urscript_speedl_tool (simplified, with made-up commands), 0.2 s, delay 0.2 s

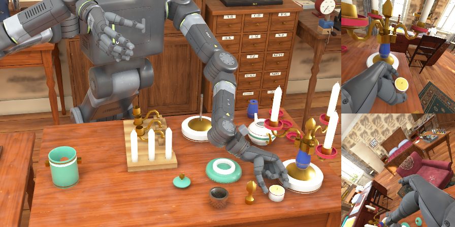R -88 386 1044, 94 31 -13, -17 13 -98, 96, tips 15 -12 123, 21 106 124, 4 106 125, -13 107 122, -28 104 102. L 317 821 978, 28 67 -69, -93 0 -37, 35, tips 15 -13 125, 15 -81 125, 6 -44 74, -10 -40 66, -21 -39 60. Camera 856, 1 51 86, 100 -1 0

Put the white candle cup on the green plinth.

right: speedl(in_tool([0.000, 0.000, 0.000, 0.00, 0.00, 0.00]), a=5)
right: rq_move(0)
right: set_thumb([0.000, 0.000, 0.000])
right: set_index([0.000, 0.000, 0.000])
right: set_middle([0.000, 0.000, 0.000])
right: set_ring([0.000, 0.000, 0.000])
right: set_little([0.000, 0.000, 0.000])
left: speedl(in_tool([0.000, -0.001, 0.006, 0.00, 0.00, 0.00]), a=5)
left: rq_move(159)
left: set_thumb([0.000, 0.000, 0.000])
left: set_index([0.000, 0.000, 0.000])
left: set_middle([0.000, 0.000, 0.000])
left: set_ring([0.000, 0.000, 0.000])
left: set_little([0.000, 0.000, 0.000])
